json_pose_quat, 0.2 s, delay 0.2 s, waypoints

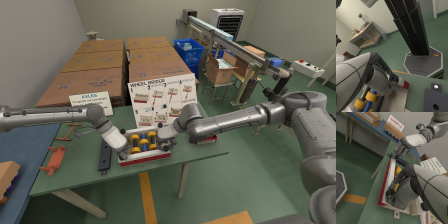R 482 -66 86, -1 -1 -100, 17 99 -1, 10, tips 15 31 134, 19 66 135, 7 49 68, -11 46 60. L 482 142 86, 2 -1 -100, 70 71 0, 7, tips 16 -37 133, 16 -74 136, 7 -48 68, -11 -47 60. Base. Camera 137 -14 660, 71 -13 -69, -18 -98 0
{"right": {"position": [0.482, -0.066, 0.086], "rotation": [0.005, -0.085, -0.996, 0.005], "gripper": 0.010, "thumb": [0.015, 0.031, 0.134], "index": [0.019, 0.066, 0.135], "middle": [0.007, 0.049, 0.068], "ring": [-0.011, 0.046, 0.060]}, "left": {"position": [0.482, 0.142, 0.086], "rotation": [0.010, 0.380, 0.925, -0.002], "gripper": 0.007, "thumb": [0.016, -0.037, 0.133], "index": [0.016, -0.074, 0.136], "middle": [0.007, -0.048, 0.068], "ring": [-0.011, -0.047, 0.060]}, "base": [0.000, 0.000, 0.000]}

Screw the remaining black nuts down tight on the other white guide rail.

{"right": {"position": [0.486, -0.068, 0.087], "rotation": [0.002, -0.093, -0.996, 0.006], "gripper": 0.000, "thumb": [0.022, 0.073, 0.114], "index": [0.024, 0.029, 0.115], "middle": [0.007, 0.048, 0.068]}, "left": {"position": [0.481, 0.142, 0.086], "rotation": [0.004, 0.420, 0.907, 0.001], "gripper": 0.000, "thumb": [0.019, -0.074, 0.114], "index": [0.026, -0.024, 0.110], "middle": [0.007, -0.048, 0.069], "ring": [-0.011, -0.046, 0.061]}}
